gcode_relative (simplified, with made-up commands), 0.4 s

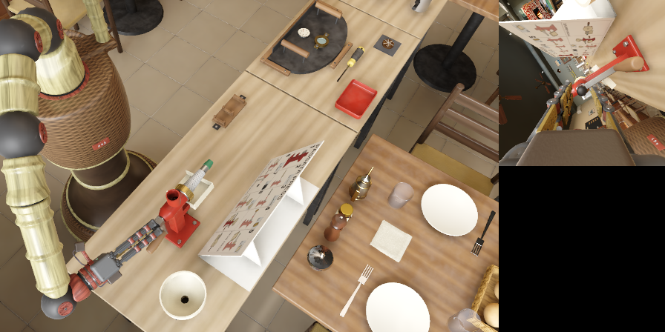R 620 -58 172, -11 99 -10, -48 -14 -87, 41. Base. Camera 1095 -172 1328, -35 35 -87, 63 77 5

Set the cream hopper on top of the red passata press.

G91 G1 X16.3 Y-38.0 Z8.6 A-6.7 B1.3 C-0.7 S29.5
